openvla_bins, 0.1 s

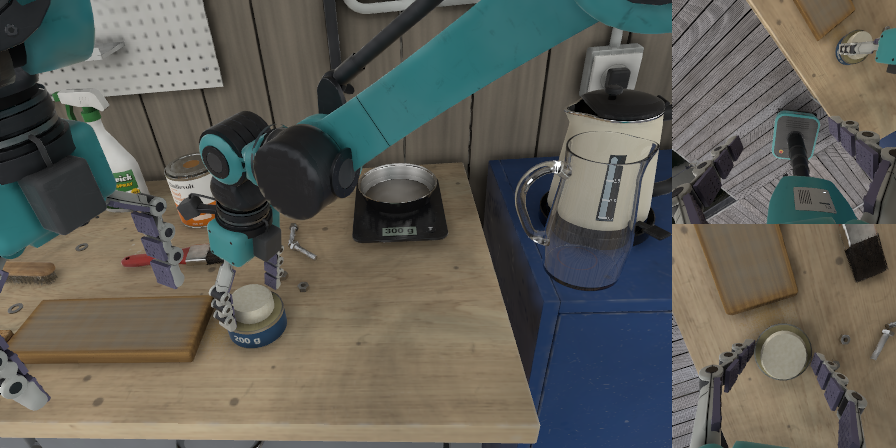R -123 109 698, -6 75 66, 56 -52 65, 84. L -173 85 372, 11 82 56, 49 -54 68, 116. Camera 527, -11 -82 -56

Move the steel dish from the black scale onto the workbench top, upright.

128 124 125 128 128 128 184 128 128 128 128 128 128 255
